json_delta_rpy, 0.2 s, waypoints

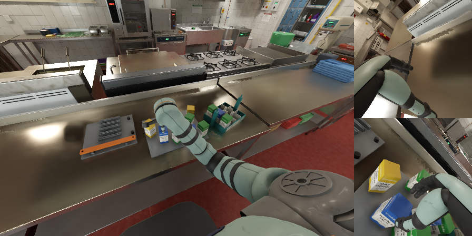R 483 -118 133, 0 0 -100, 98 -19 0, 53, tips 13 7 104, 18 72 105, 4 72 105. L 420 505 335, 0 0 -100, -77 -64 0, 81, tips 13 10 103, 18 -89 104, 3 -90 105. Base. Head -22 41. Camera 108 -29 568, 65 -28 -71, -37 -93 3

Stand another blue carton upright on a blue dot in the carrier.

{"right": {"position": {"x": 0.0, "y": 0.0, "z": -10.0}, "rotation": {"roll": -0.2, "pitch": -0.2, "yaw": 0.0}, "thumb": {"thumb_x": 0.3, "thumb_y": -0.4, "thumb_z": 0.0}, "index": {"index_x": 0.0, "index_y": -0.2, "index_z": 0.0}, "middle": {"middle_x": 0.0, "middle_y": -0.2, "middle_z": 0.0}}, "left": {"position": {"x": 0.1, "y": -1.0, "z": 0.4}}, "base": {"forward": 0.0, "left": 0.1, "turn_left": 0.0}, "head": {"pan": 0.2, "tilt": 0.0}}
